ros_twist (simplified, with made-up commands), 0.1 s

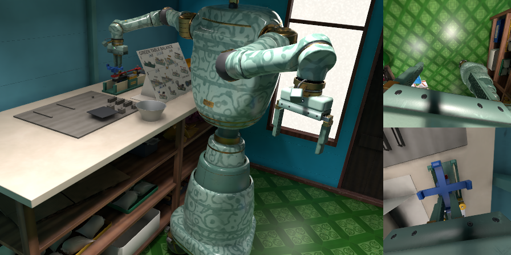R 137 -741 143, 0 0 -100, 34 -94 0, 15. L 410 554 270, 0 0 -100, 0 -100 0, 110. Base. Camera 1126 918 603, -64 -66 -39, -74 67 7

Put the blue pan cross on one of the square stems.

right_twist: {linear: {x: 0.002, y: -0.003, z: -0.024}, angular: {x: 0.00, y: 0.00, z: 0.00}}
right_gripper: {position: 0.000}
left_twist: {linear: {x: 0.000, y: 0.000, z: 0.000}, angular: {x: 0.00, y: 0.00, z: 0.00}}
left_gripper: {position: 0.110}
cmd_vel: {linear: {x: 0.000, y: 0.000}, angular: {z: 0.00}}
